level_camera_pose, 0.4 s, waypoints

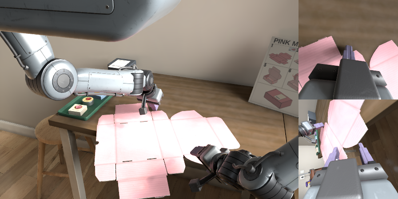R 157 535 602, -18 57 80, 66 68 -33, 63. L 19 549 949, 24 83 51, 91 0 -42, 0. Base. Camera 1289, 0 48 88, 100 1 0
R539634400482557580566568467063 L505637487524583551591500458000 B500500500

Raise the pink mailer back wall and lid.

R539634401 L505635488523583550591500458000
